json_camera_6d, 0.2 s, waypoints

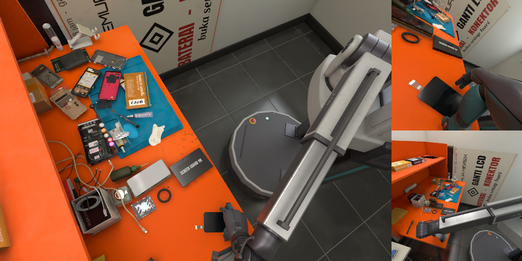R 105 333 829, -12 40 91, -2 -91 40, 76, tips 15 2 122, 24 93 122, 6 93 123, -9 31 78, -18 32 70. Camera 1670, 9 -40 -91
{"arm": {"position": [0.105, 0.333, 0.829], "rotation": [-0.993, -0.031, -0.113, -0.017, -0.914, 0.404], "gripper": 0.076, "thumb": [0.015, 0.002, 0.122], "index": [0.024, 0.093, 0.122], "middle": [0.006, 0.093, 0.123], "ring": [-0.009, 0.031, 0.078], "little": [-0.018, 0.032, 0.070]}}

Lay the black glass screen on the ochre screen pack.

{"arm": {"position": [0.102, 0.335, 0.835], "rotation": [-0.993, -0.032, -0.115, -0.017, -0.914, 0.405], "gripper": 0.077, "thumb": [0.015, 0.001, 0.122], "index": [0.024, 0.092, 0.122], "middle": [0.006, 0.093, 0.123], "ring": [-0.009, 0.031, 0.077], "little": [-0.018, 0.032, 0.071]}}
